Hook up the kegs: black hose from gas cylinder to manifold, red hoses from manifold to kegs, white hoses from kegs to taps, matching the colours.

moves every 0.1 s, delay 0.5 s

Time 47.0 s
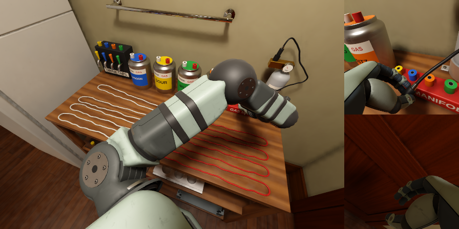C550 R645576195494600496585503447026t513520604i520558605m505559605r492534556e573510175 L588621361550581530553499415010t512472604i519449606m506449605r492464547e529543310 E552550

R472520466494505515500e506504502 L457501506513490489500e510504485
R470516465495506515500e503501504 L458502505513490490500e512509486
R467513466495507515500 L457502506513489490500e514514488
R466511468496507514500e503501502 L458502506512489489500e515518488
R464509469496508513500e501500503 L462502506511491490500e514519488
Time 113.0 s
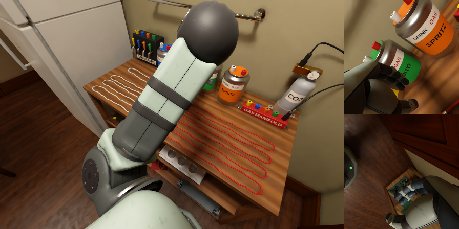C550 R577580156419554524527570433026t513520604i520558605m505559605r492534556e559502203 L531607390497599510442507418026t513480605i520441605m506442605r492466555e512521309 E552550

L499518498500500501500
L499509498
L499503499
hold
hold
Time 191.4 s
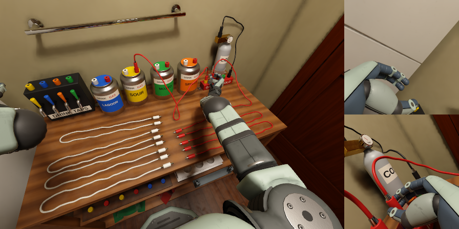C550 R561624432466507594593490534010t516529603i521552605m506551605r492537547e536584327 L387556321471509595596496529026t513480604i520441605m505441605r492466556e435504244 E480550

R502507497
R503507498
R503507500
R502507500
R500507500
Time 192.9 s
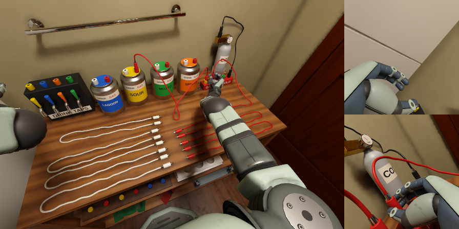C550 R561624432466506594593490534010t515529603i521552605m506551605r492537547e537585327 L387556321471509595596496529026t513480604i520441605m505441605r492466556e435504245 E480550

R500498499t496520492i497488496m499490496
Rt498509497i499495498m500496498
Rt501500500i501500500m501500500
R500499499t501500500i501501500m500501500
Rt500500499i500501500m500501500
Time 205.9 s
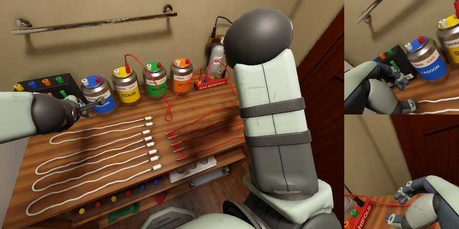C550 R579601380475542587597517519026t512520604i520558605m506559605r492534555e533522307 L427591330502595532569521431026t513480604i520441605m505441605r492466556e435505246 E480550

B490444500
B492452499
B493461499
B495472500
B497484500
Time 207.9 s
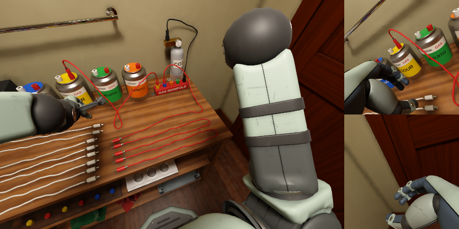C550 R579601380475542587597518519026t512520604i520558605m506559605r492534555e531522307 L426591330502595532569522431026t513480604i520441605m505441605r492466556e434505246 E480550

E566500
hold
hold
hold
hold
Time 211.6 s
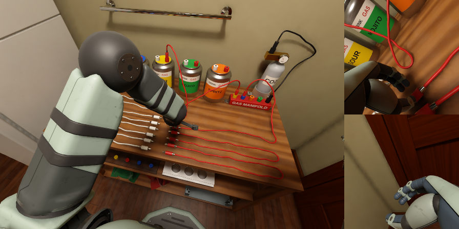C550 R648601310528542586591517462026t512520604i520558605m506559605r492534555e568522276 L503637350494600500488500401013t513472603i520447604m505446604r492466555e476529302 E514550

Lt500500501
hold
L499502497
L499504497t501500500
L498505497t501495500i500502501m500503500
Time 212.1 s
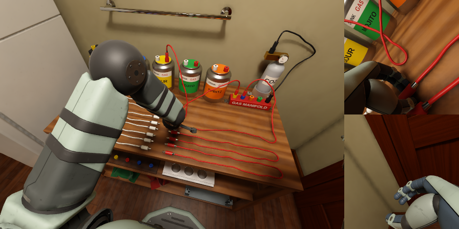C550 R648602310528542586591518462026t512520604i520558605m506559605r492534555e568523276 L503641351495600500487500401021t512479604i520445605m505445605r492466555e477532304 E514550

Lt501494500i500504501m500505500
Li500505500m500505500
Lt501493499i499508499m500505499
L499506498t501491499i499508499m500505500
Lt501497499i500504500m500501500
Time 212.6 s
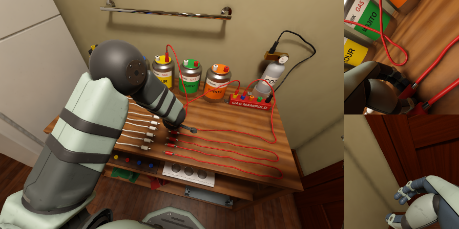C550 R648601310528542586591518462026t512520604i520558605m506559605r492534555e568522276 L503641351495600501487500401021t512477605i520444605m505444605r492466556e477532304 E514550

Lt502490497i499503499m500503499r500500499
Lt503482494i499506497m500506496r500500497
Lt504475491i498508496m500509495
Lt503477492
L498503499r500500498
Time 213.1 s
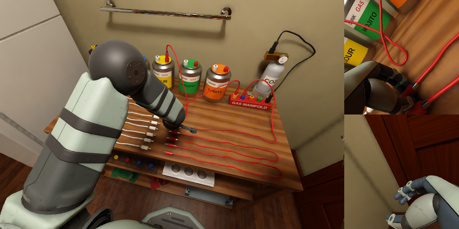C550 R648602310528542586591518462026t512520604i520558605m506559605r492534555e568523277 L503641351495600500487500401013t512475605i520450606m505450605r492466556e477532305 E514550

L498499500i499508497r500500498
L498493500r500500498
L499484499
L499477498r500500498
L499476498
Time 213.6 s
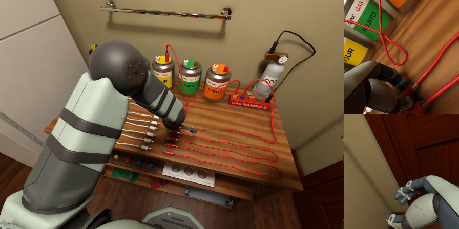C550 R648602310528542586591518462026t512520604i520558605m506559605r492534555e568523277 L503641350495600500487500401010t512474605i520451605m506451605r492466553e477532305 E514550

L499481499
Lt503479492r500499498
hold
hold
L499499499
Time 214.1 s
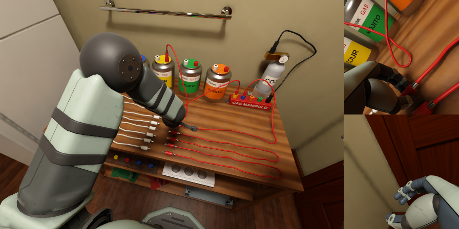C550 R648601309528542586591518462026t512520604i520558605m506559605r492534555e567522275 L503636350494600500487500401010t512473605i520450605m506450605r492466550e475528301 E514550

L499494499501499498500t504476490i498510496m498511495r500499499
L498483500503497496500
L496471501505494493500i498511496
L495459501507492490500
L494451501508490488500
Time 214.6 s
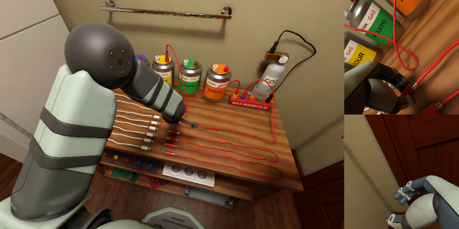C550 R648601310528542586591518462026t512520604i520558605m506559605r492534555e567522276 L503632350494600500487500401010t512473605i520450605m506450605r492465548e474525299 E514550

L493446501509489487500
L493446501509489487500
L493446502509489486500
L493449503509489486500
L492452504509489487500
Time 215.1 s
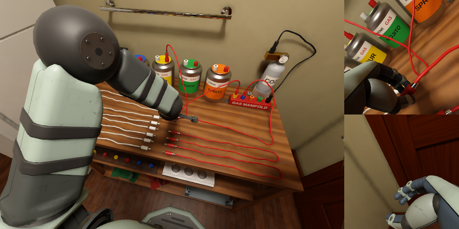C550 R648601309528542586591518462026t512520604i520558605m506559605r492534555e567522276 L502621351503600507495507400010t512472604i520449605m504450605r492464547e469518295 E514550

L490458506509489487500
L487462509510489486500
L484469513510489486500
L481476516509489486500
L479483519509489487500t502477491
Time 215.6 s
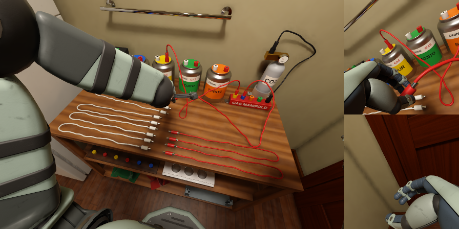C550 R648601310528542586591518462026t512520604i520558605m506559605r492534555e568522276 L500593353524594526518522404010t512472604i520449605m504450605r492464547e458506281 E514550

L476491521509489487500
L474497523509489487500
L472500525510488486500
L472501526510488486500
L473502527510489486500
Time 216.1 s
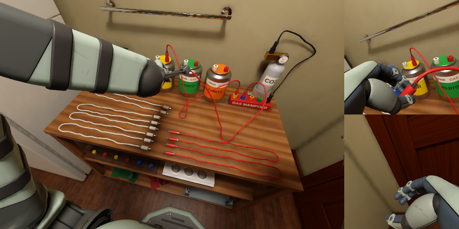C550 R648601310528542586591518462026t512520604i520558605m506559605r492534555e568522276 L494575360538580547543529415010t512472604i520449605m504450605r492464547e451503274 E514550

L474502526509489487500
L473501526509488487500
L473501525510488487500
L474502525510489486500
L474502526510489486500
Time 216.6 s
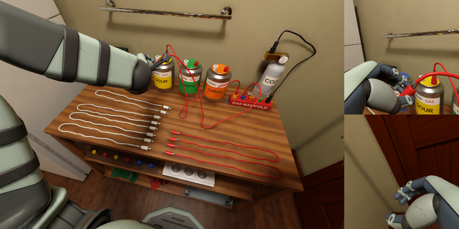C550 R648601310528542586591518462026t512520604i520558605m506559605r492534555e568522276 L481572373544560567566529431010t511473604i520450605m504450605r492464547e449506282 E514550

L473502526509489486500t505476491
L474503526509489487500
L474504526510488487500
L477509525509489488500
L482515523507492489500
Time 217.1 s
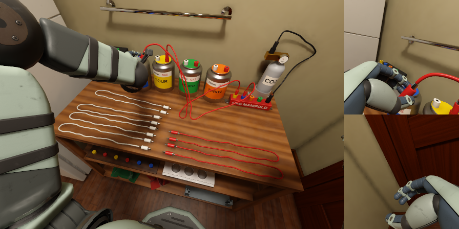C550 R648601310528542586591518462026t512520604i520558605m506559605r492534555e568522276 L469572386541539582583522449010t511473604i520450605m504450605r492464547e449514294 E514550

L488519519505494492500
L495520512
L500517506
L501509501
hold
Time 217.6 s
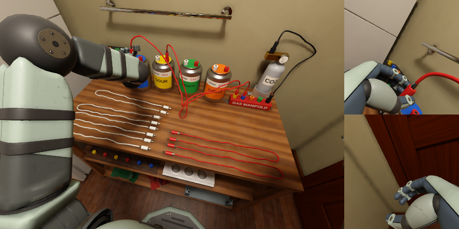C550 R648601309528542586591517462026t512520604i520558605m506559605r492534555e568522276 L455574402528514595596506471010t511473605i520450605m504450605r492464547e449525306 E514550

hold
hold
hold
hold
L500498499
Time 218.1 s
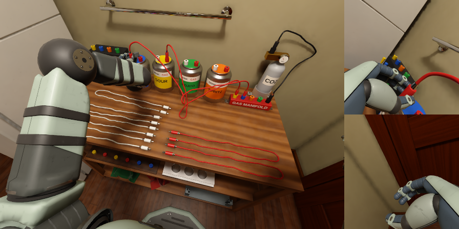C550 R648601309528542586591517462026t512520604i520558605m506559605r492534555e568522275 L452583409524508597597500476010t511473605i520450605m504450605r492464547e450535312 E514550

hold
hold
hold
hold
hold
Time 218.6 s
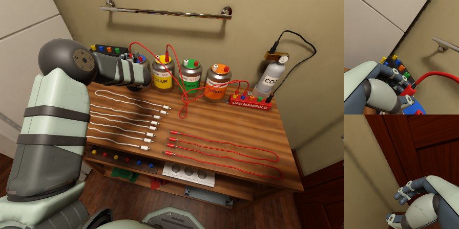C550 R648601309528542586591517462026t512520604i520558605m506559605r492534555e568522275 L452583409524508597597500476010t511473605i520450605m504450605r492464547e450535313 E514550

hold
hold
L503500507500500499500
L507502516500500498500
L510503524500500497500
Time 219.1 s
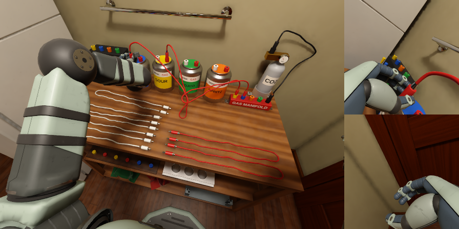C550 R648601309528542586591517462026t512520604i520558605m506559605r492534555e568522275 L452583409524508597597500476010t511473605i520450605m504450605r492464547e450535312 E514550

L511503528500500497500
L509502526
L507502521501500499500
L504501514
L502500509
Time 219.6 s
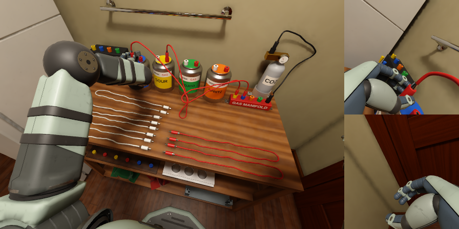C550 R648601309528542586591517462026t512520604i520558605m506559605r492534555e568522276 L453583412524508597597499476010t511473605i520450605m504450605r492464547e452537314 E514550

L500500504
hold
hold
Lt506476490
hold
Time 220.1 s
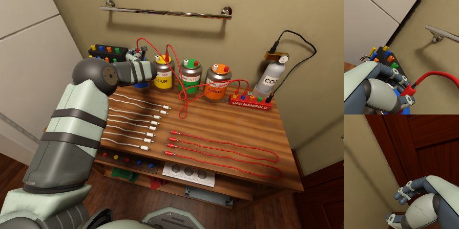C550 R648601309528542586591517462026t512520604i520558605m506559605r492534555e568522275 L458585424524506597597496477010t511473605i520450605m504450605r492464547e457547317 E514550

hold
hold
L499499498
hold
hold
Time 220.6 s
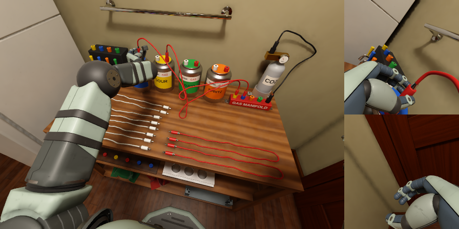C550 R648601309528542586591518462026t512520604i520558605m506559605r492534555e568522275 L458586426524506597597496477010t511473605i520450605m504450605r492464547e458549318 E514550

L499499499
hold
hold
L498501498
L498502498
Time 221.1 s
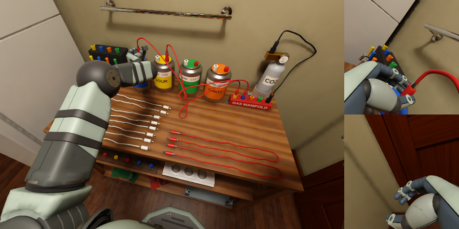C550 R648601309528542586591517462026t512520604i520558605m506559605r492534555e568522275 L458585426524506597597496477010t512473605i520450605m504450605r492464547e457548318 E514550

L499503499
L499503499
L500503499
L499503498t503476490
L499502499
L499502499
hold
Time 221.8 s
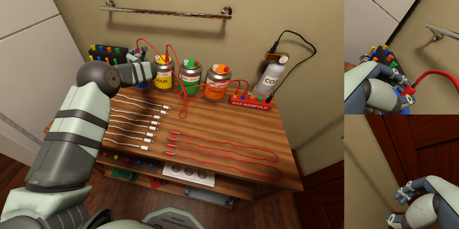C550 R648601309528542586591517462026t512520604i520558605m506559605r492534555e568522275 L457586426524506597597496477010t512473605i520450605m504450605r492464547e457549318 E514550

hold
hold
L500501499500500502500
L501501499501500504500
L500503499501500504500
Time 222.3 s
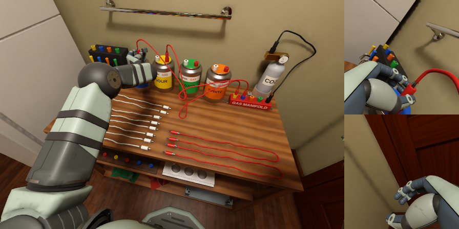C550 R648601309528542586591518462026t512520604i520558605m506559605r492534555e568522276 L457587426524506597597496477010t513473605i520450605m504450605r492464547e457550319 E514550

L500505499
L500506499
L500507499t501477490i498512495
L500507499
hold
hold
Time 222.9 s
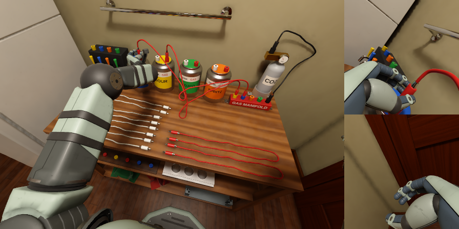C550 R648601310528542586591518462026t512520604i520558605m506559605r492534555e568522276 L458587426523505597597500477010t513473605i520450605m504450605r492464547e458551319 E514550

hold
L500505499498500502500t500475490i497514495m500512494
L500504499499500504500t500473488i497515494m500513493
L500505499
L500507499t500472487
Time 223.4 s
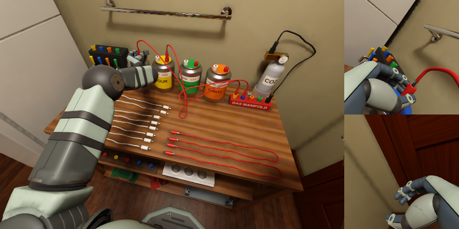C550 R648601310528542586591518462026t512520604i520558605m506559605r492534555e568522276 L458588426523505597597501477010t514472604i521449605m504450605r492464547e458552320 E514550

L499508499
L499509499
hold
hold
hold
L499502499
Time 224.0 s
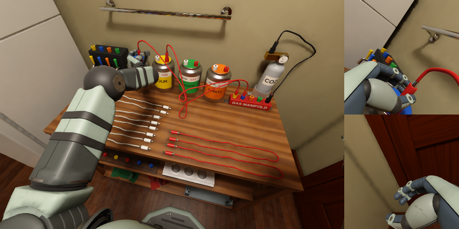C550 R648602310528542586591518462026t512520604i520558605m506559605r492534555e567522276 L458588426523505597597505477010t514472605i521450605m506450605r492464547e459552319 E514550

L499499499t500478492i497511496m499510495
L499498499t500492498i499504499m500504499
Lt501500500i500499500m500499500
Lt501500500
Lt501500500i500499500
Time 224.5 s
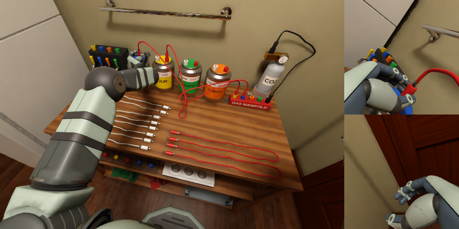C550 R648601310528542586591518462026t512520604i520558605m506559605r492534555e567522276 L458589426523505597597505477010t513472605i521450605m506450605r492464547e459553320 E514550

Li500499500m500499500
Lt500502499i500497500m500497500
Lt500506499i500494500m500494500r500501502
Li499495500r500502505
Lt500503500m499497500r500502507
hold
L499495499t500499500r500500504
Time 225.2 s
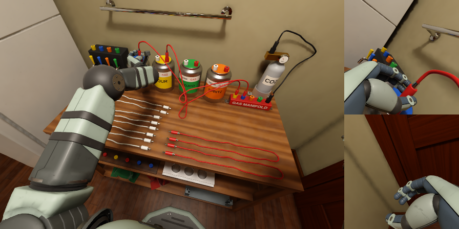C550 R648601309528542586591518462026t512520604i520558605m506559605r492534555e568522275 L458589425523507597597504477014t513475605i521448605m506448605r492464547e459552319 E514550

L499492499
L499493498
hold
hold
hold
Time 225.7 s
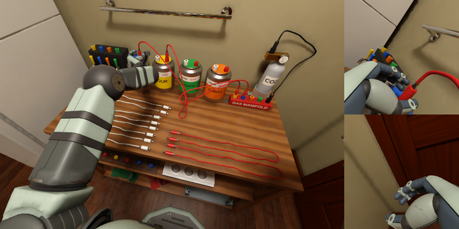C550 R648601309528542586591517462026t512520604i520558605m506559605r492534555e568522275 L458589425523506597597504477025t513480604i520443605m505443605r492466553e459552319 E514550

L500494499t500498500i499501500
L501488499t500492498i499504499m500503499r500500499
L501484498t500498500i500501500m500501500r500500501
L501485498t500501500
L500491498r500500501
hold
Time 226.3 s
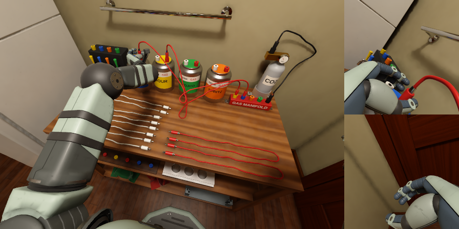C550 R648601309528542586591517462026t512520604i520558605m506559605r492534555e568522275 L458586425523507597597504477024t513480604i520443605m505443605r492466555e459550318 E514550

L499500499
Lt500499500i500502500m500501500
Lt500496500i500505500m500505500
hold
Li500505500m500505500
